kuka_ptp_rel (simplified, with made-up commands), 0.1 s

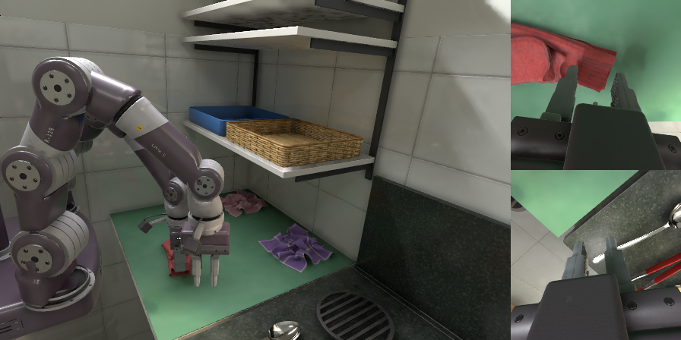R joints 29 2 13 118 -1 47 -90, 322 -341 982, 0 -1 -100, 88 -48 0, 24. L joints -49 34 8 97 -3 42 35, 340 -122 879, 0 5 -100, -28 -96 -4, 43. Torso joints 636. Base. Camera 100 -836 1415, 53 79 -33, 84 -54 6

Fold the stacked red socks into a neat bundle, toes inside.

L: PTP_REL {A1 -0.05, A2 0.58, A3 0.36, A4 -0.17, A5 -0.05, A6 -0.77, A7 0.11}
